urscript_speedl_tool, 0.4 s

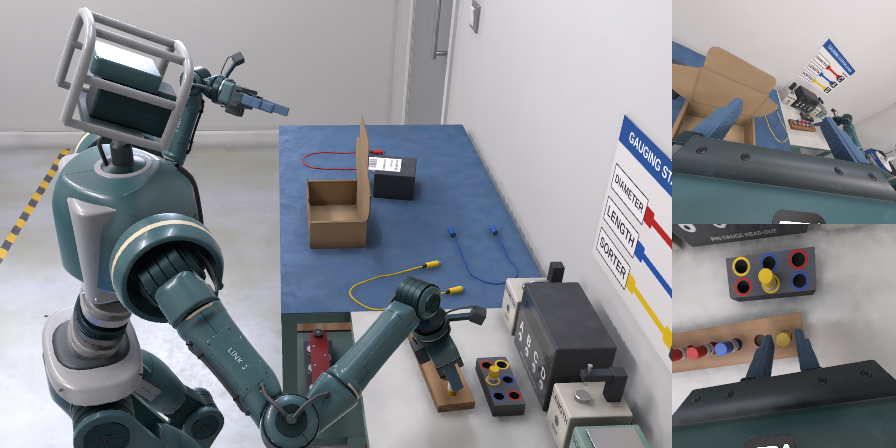R 235 947 1047, 38 92 9, 23 0 -97, 29. L -122 678 1645, 93 19 -33, -22 -42 -88, 110. Base. Camera 1003, 1 51 86, 100 -2 0

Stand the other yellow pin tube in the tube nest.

speedl(in_tool([0.001, 0.000, 0.008, 0.00, 0.00, 0.00]), a=5) # right
rq_move(254) # right
speedl(in_tool([0.000, 0.000, 0.000, 0.00, 0.00, 0.00]), a=5) # left
rq_move(0) # left
set_base([0.000, 0.000, 0.000])
